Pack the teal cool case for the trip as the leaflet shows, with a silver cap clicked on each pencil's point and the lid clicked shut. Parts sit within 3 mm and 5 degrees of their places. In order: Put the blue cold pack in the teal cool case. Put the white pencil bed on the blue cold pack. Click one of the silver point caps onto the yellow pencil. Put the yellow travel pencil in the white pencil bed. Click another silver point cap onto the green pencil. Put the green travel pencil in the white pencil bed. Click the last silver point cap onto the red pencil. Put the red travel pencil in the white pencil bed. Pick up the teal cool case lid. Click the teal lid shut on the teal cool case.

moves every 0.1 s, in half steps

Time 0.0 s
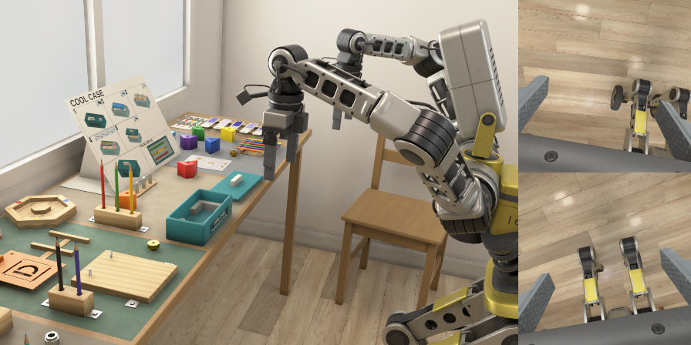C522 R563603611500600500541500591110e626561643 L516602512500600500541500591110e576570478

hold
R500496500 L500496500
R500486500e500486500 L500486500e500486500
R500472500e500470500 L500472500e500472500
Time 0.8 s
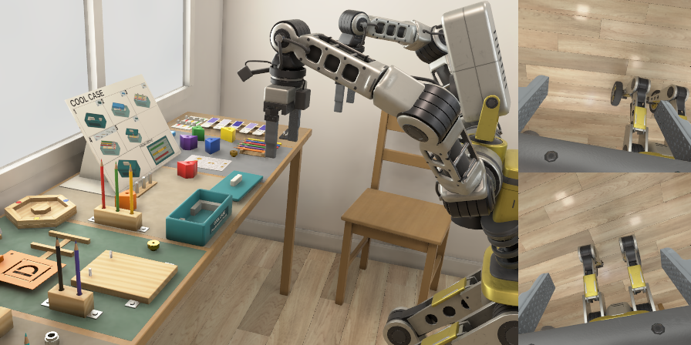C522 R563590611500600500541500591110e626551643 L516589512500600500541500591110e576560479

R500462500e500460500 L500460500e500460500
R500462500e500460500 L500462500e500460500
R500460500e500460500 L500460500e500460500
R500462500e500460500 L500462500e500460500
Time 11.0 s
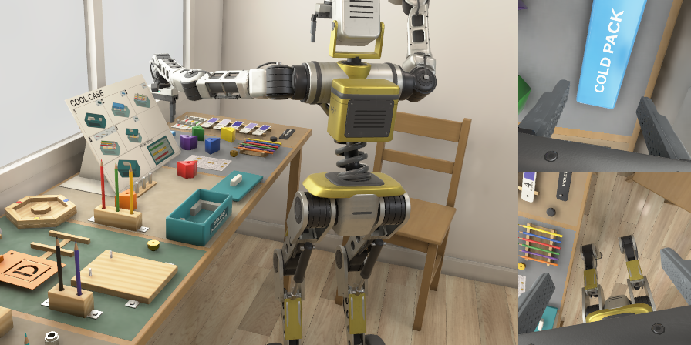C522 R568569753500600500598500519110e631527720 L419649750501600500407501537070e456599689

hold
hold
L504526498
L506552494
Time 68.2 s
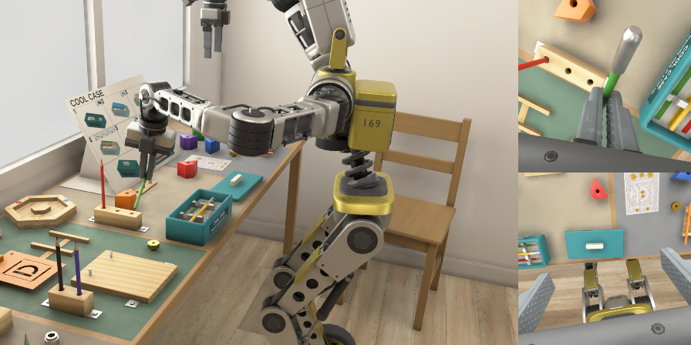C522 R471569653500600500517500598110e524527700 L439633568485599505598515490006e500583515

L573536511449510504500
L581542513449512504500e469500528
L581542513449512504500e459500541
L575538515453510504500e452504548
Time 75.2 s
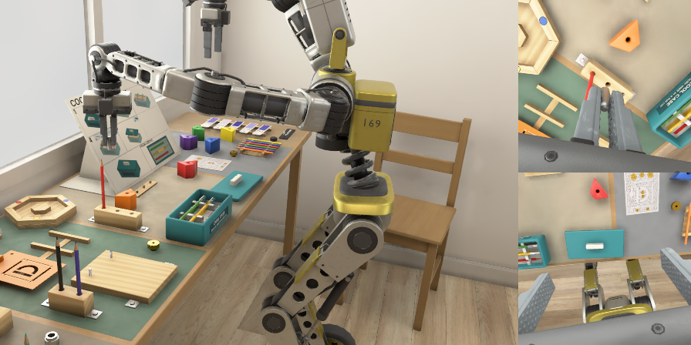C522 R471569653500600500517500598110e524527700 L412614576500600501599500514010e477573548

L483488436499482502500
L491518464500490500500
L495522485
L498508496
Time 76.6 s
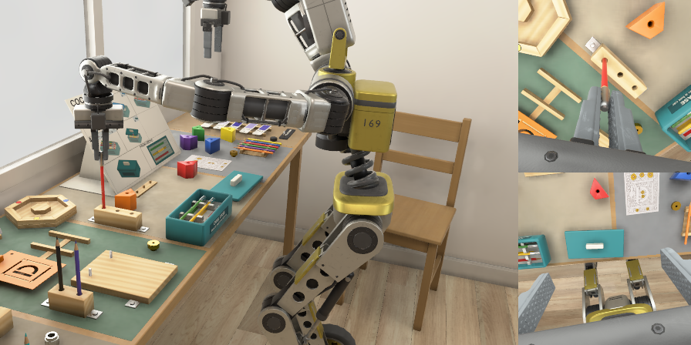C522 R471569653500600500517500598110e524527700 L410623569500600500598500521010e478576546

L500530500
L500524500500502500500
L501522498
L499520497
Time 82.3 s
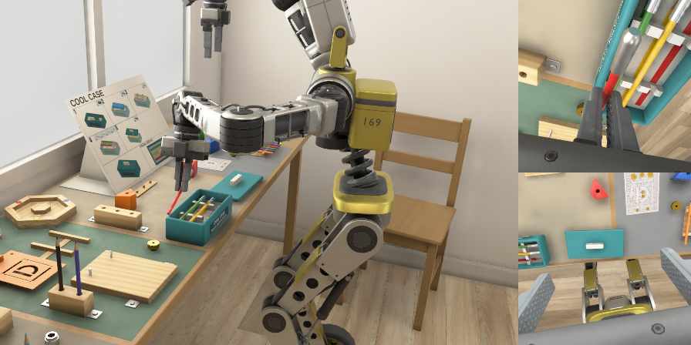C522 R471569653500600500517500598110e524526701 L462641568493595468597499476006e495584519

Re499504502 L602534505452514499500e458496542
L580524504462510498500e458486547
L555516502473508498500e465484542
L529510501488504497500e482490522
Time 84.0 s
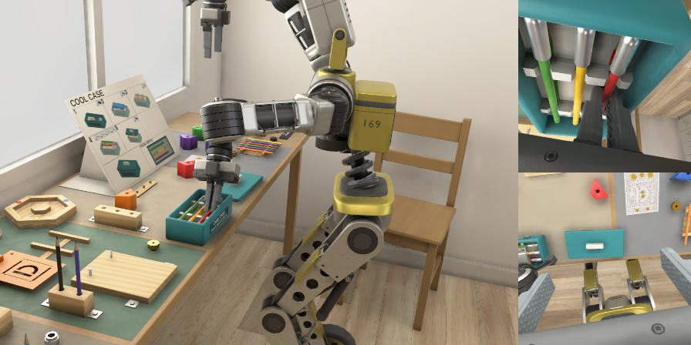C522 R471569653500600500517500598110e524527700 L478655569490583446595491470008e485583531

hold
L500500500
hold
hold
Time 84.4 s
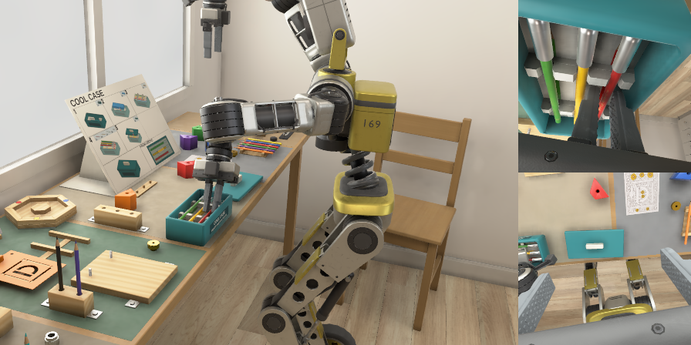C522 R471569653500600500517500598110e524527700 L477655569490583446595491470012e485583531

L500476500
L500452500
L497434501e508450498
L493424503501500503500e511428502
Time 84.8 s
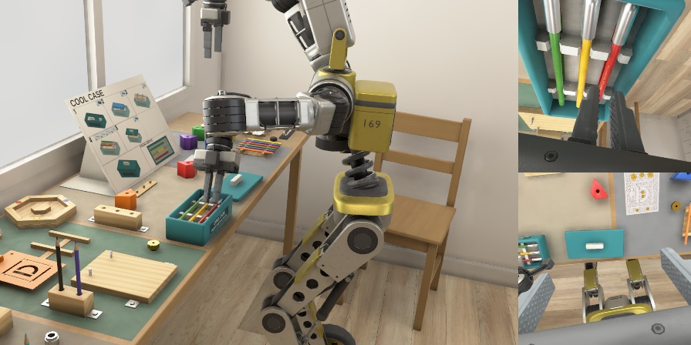C522 R471569653500600500517500598110e524527701 L477646569490584446595491469012e486577530

L485422505503500507500e516432500
L480428506504500509540e518442501
L478444505502498508540e513458501
L480462506502498508540
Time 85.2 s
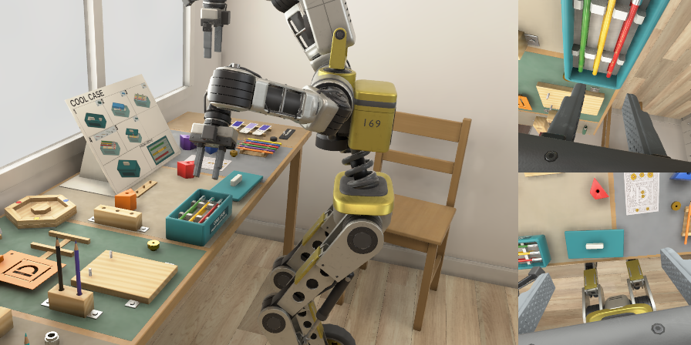C522 R471569653500600500517500598110e524527701 L473630570486584448595498470052e490564530

L488480504501500505524
hold
hold
hold
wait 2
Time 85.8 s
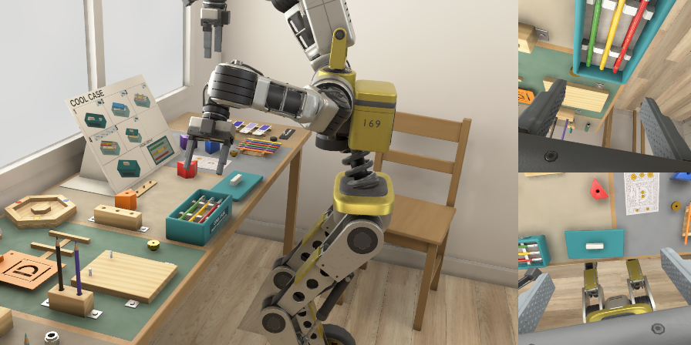C522 R471569653500600500517500598110e524527701 L472628571484584448595500470076e490563530

L506506517503488502500
L513512536509476505500
L517518552515466507500
L522522565516458508500
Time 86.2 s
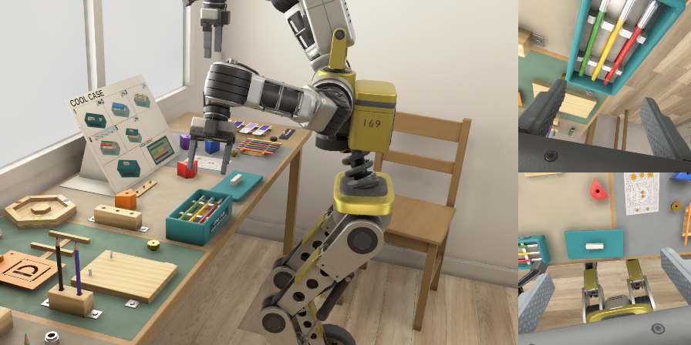C522 R471569653500600500517500598110e524527701 L474630578489587451599505486076e487564535

L525522571518452509500
L524524573520450510500e476502544
L523524574520452510500
L523524574521452508500
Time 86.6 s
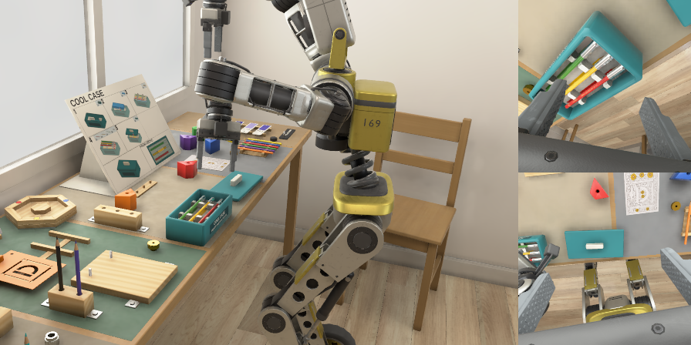C522 R471568653500600500517500598110e524527701 L480635594499592462597511523076e481565545

L523524574521450508500
L523524574520450510500
L523522574520452510500
L522522576520452510500e488506539
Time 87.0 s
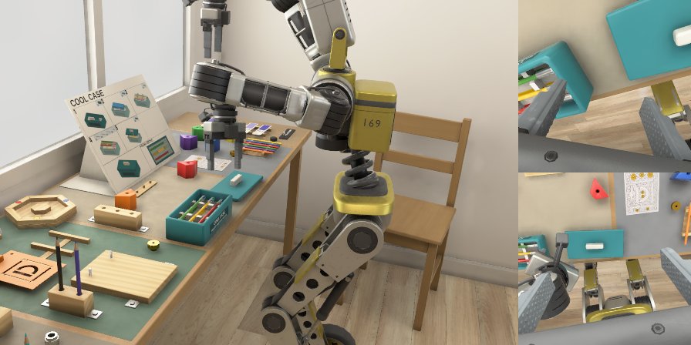C522 R471569653500600500517500598110e524527701 L485640610504597477580511559076e477568554

L520524575520452510500
L519522572520452510500
L519520570518454509500
L517518564516458508500
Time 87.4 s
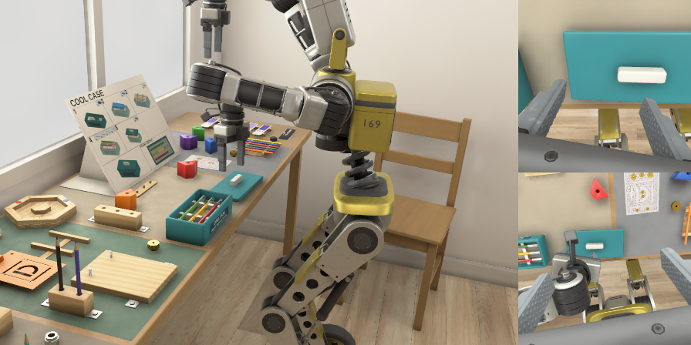C522 R471569653500600500517500598110e524527700 L489645627502600492553506584076e474570563

L514516550513466506500
L509510536510478503500
L503504518506488501500
hold
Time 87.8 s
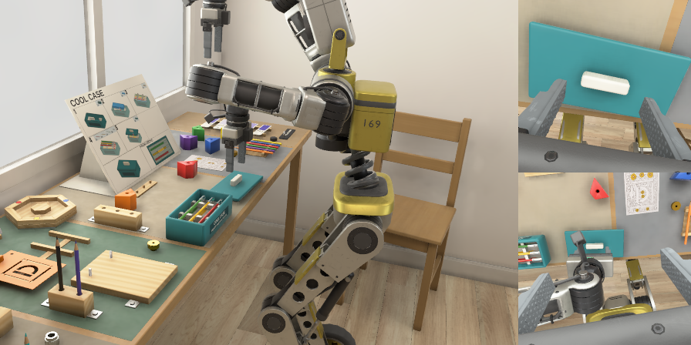C522 R471569653500600500517500598110e524527700 L492648635500600499537500593076e473572568

hold
hold
L503530499e498508508
L505558499501500503500
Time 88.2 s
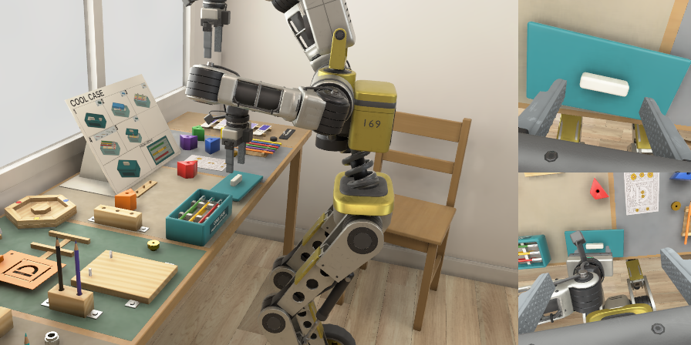C522 R471568653500600500517500598110e524527701 L492650635500600500536500593076e473573569

L505562499
L503552499
L500530500
L500510500
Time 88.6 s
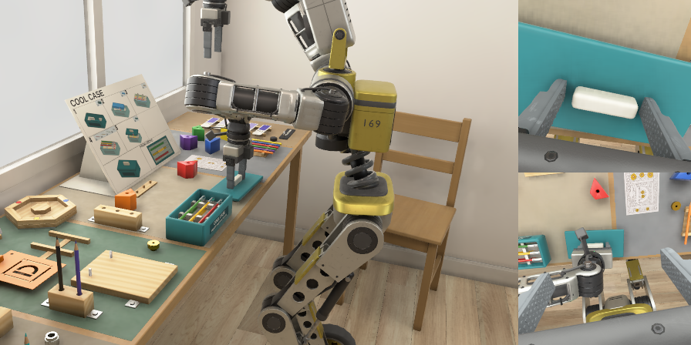C522 R471569653500600500517500598110e524527701 L492661635499600500536500593076e472578571

hold
hold
L500502500498500499460
L500502500500500500460
L500502500500500500460
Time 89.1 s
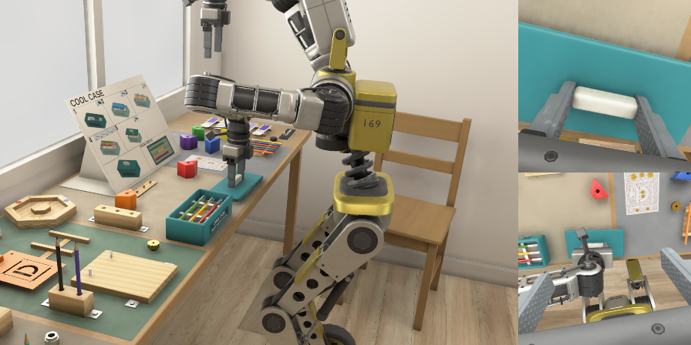C522 R471569653500600500517500598110e524527701 L492661635499600500536500593059e472578571

L501502498500500500490
L499502497500500500490
L499502497500500500490
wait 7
L500476500
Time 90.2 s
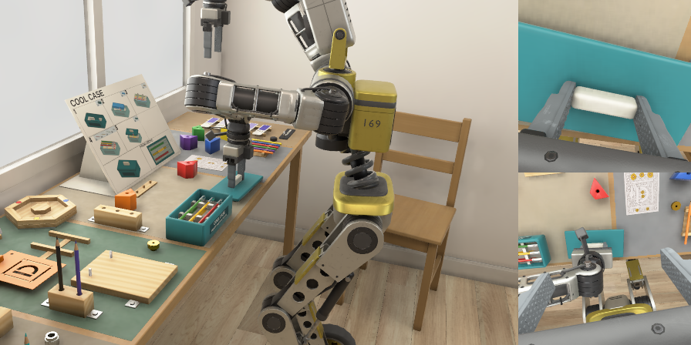C522 R471569653500600500517500598110e524527701 L492661635500600500536500593059e472579571

L498448499
L499426497
L499420490
L488432465500498500500e515456448
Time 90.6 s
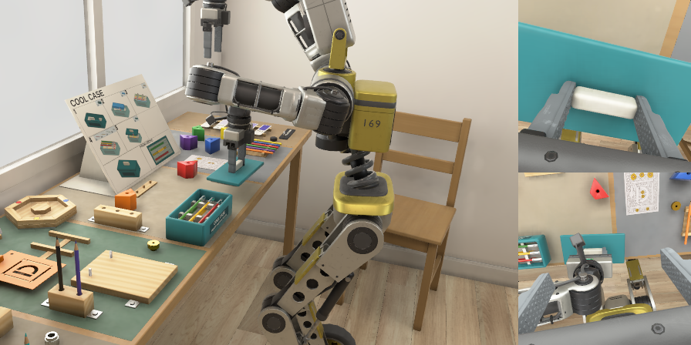C522 R471569653500600500517500598110e524527701 L492647634499600500536500593059e474571567

L477454433502496501500
L470480410502494504500
L466500400502494504500
L467506403502496504500
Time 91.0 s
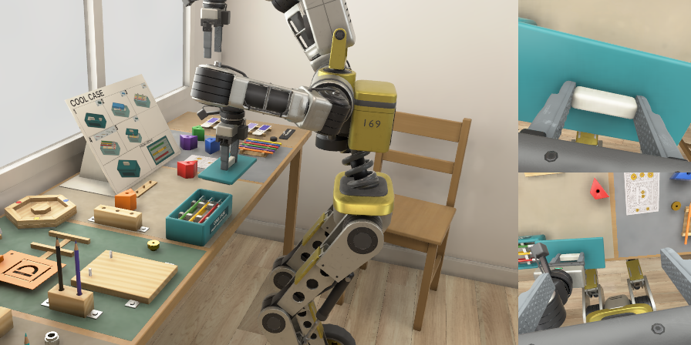C522 R471569653500600500517500598110e524527701 L486641616497600502533499594059e480568545

L472506411502496504500e551512400
L478504431e543508428
L484504453501498503500e532508454
L491502476
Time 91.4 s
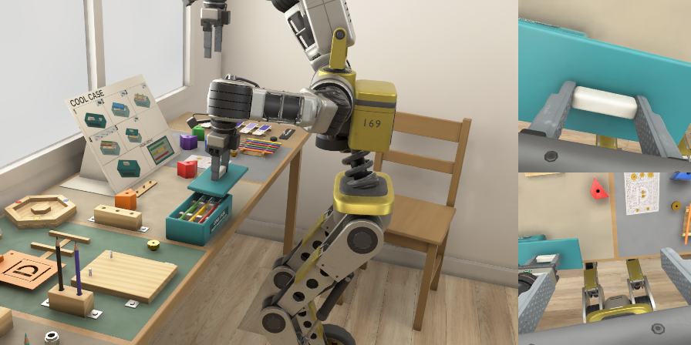C522 R471569653500600500517500598110e524527701 L481642600495600504531497595059e489571528

L498500492
hold
hold
L489500475
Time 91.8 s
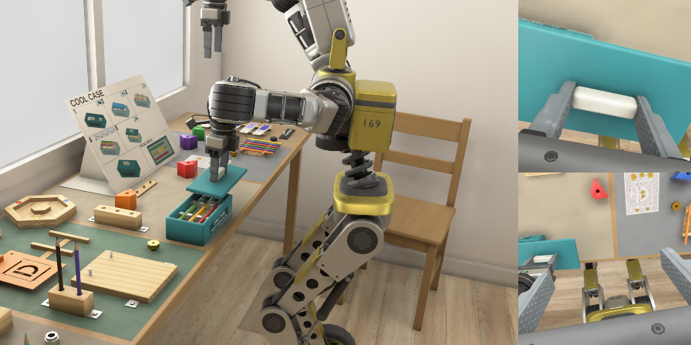C522 R471569653500600500517500598110e524527701 L480642599495600504531498595059e490571527

L481500446
L477502430
L475502425
L474502423
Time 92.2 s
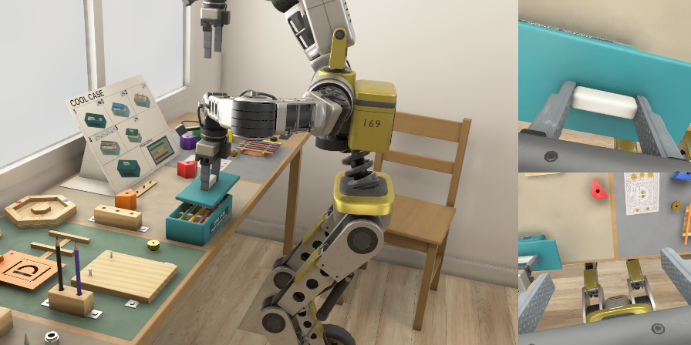C522 R471569653500600500517500598110e524527701 L475642583495600505531497595059e501576515

L473502425
L479506438
L486510457
L494512480
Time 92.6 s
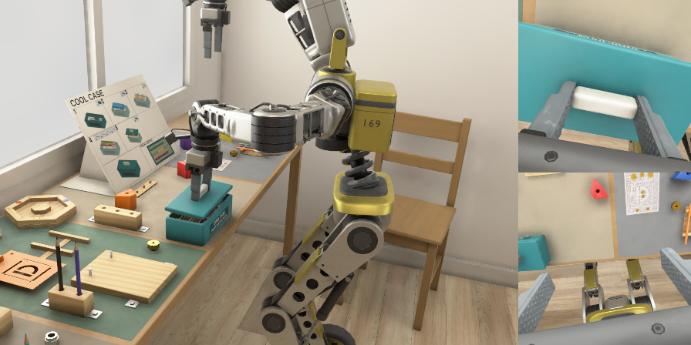C522 R471569653500600500517500598110e524527701 L471644571495600504531497595059e511580508

L500510493
L504506493
L506502490499498497500
L502504492495500492500
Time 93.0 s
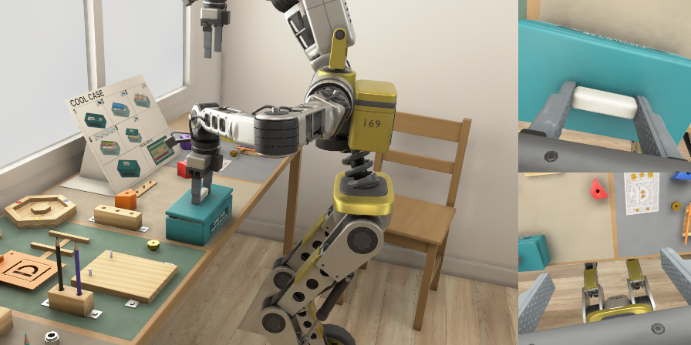C522 R471569653500600500517500598110e524527701 L472645569496600504530498595059e513581507

L498508499492500490500
L496508502492500493500e476488513
Le488490509
hold
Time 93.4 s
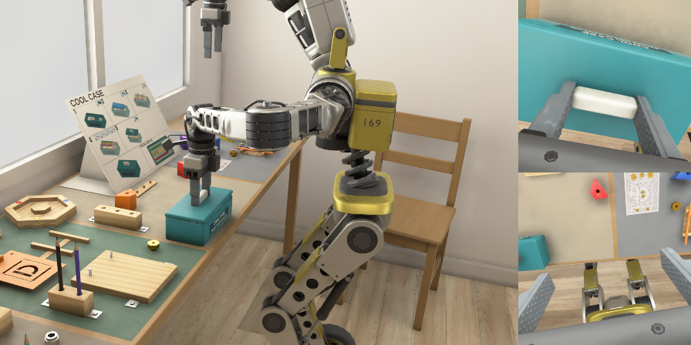C522 R471569653500600500517500598110e524527701 L471647570500600500530500595059e509579509

hold
hold
hold
L499508502
L499516502
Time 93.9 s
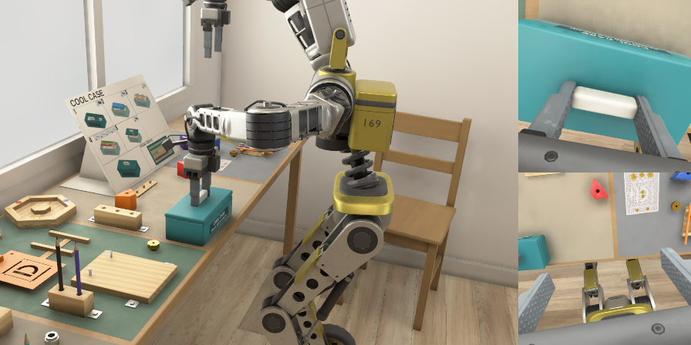C522 R471568653500600500517500598110e524527701 L471647570500600500530500595059e509579509

L499522502
L499530502
hold
hold
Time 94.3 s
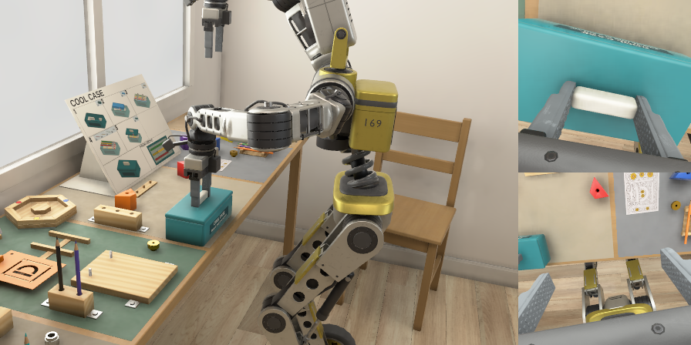C522 R472568653500600500517500598110e524527701 L471647570500600500530500595059e509579509

L497516501
L497504501
L499494502
L499486502
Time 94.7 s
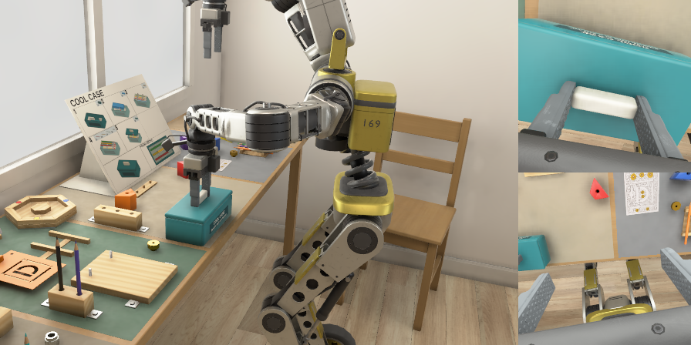C522 R471569653500600500517500598110e524527701 L471647570500600500530500595059e509579509

L499484502
hold
hold
hold
L500504500
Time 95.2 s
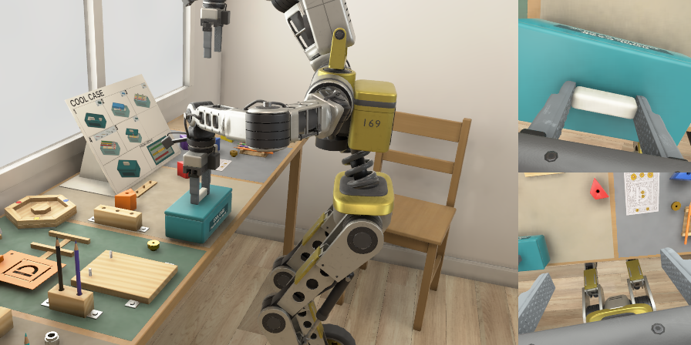C522 R471568653500600500517500598110e524527701 L471646570500600500530500595059e509579510

L500512500
hold
L500500500500500500517
hold
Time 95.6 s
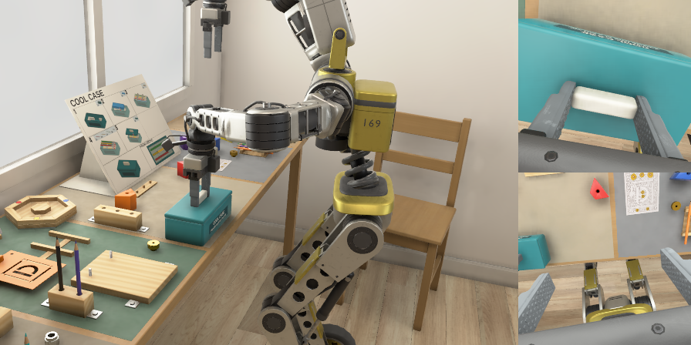C522 R471568653500600500517500598110e524527701 L471647570500600500530500595070e508579510

hold
hold
L500496500
L500468500
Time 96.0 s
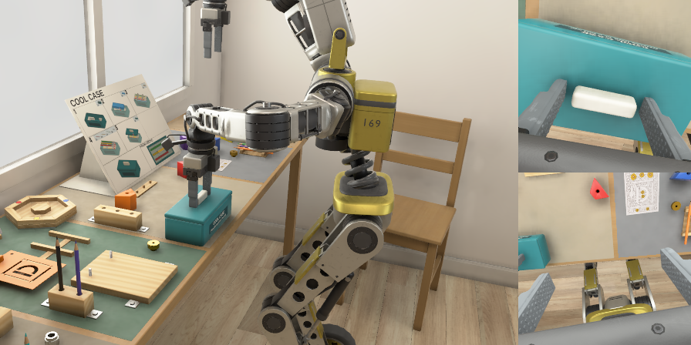C522 R471569653500600500517500598110e524527701 L471646570500600500530500595076e508579510

L500436500
L502410501
L500398500e506470501
L500412500e503472502
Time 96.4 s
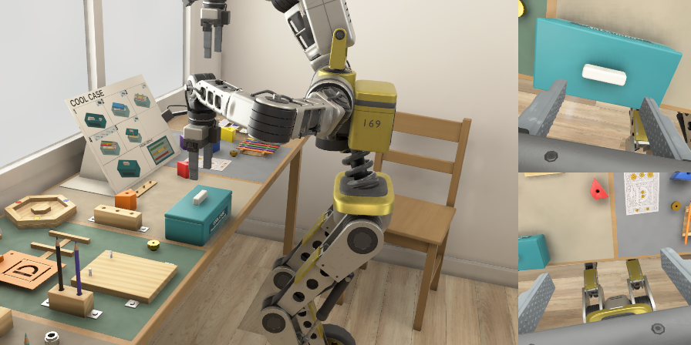C522 R471569653500600500517500598110e524527701 L471626570500600500530500595076e510575509

L500436500e501480503
L500468500
L500490500
hold
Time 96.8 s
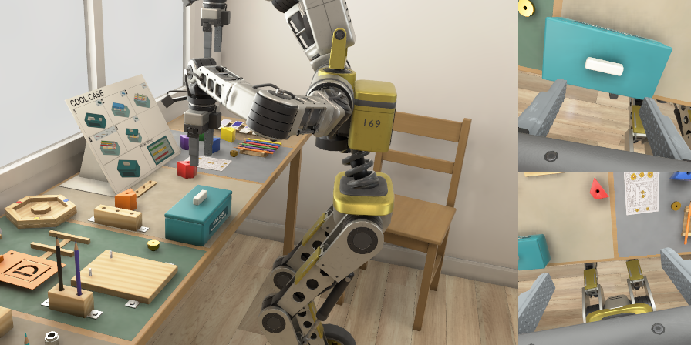C522 R471569653500600500517500598110e524527701 L471620570500600500530500595076e510572510

hold
hold
hold
hold
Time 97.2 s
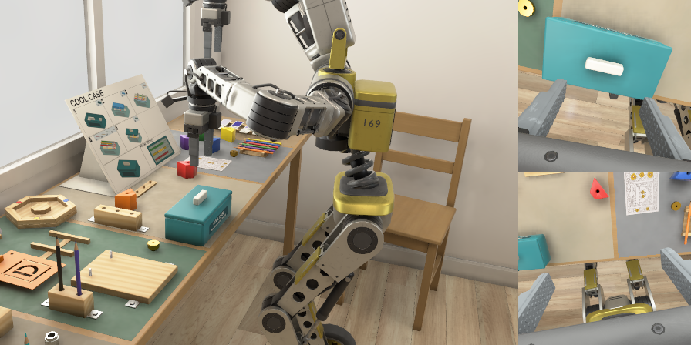C522 R471569653500600500517500598110e524527701 L471620570500600500530500595076e510572510

hold
hold
hold
hold
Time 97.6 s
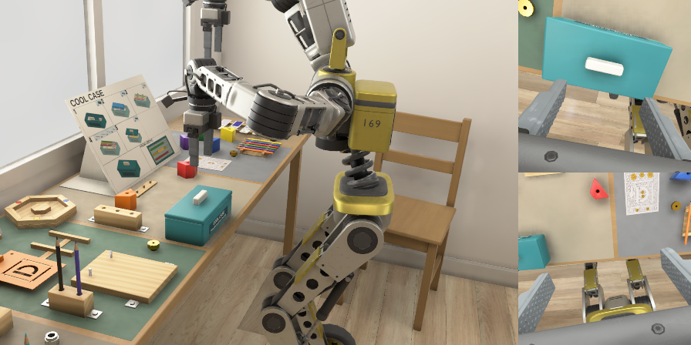C522 R471569653500600500517500598110e524527701 L471620570500600500530500595076e510572510

done
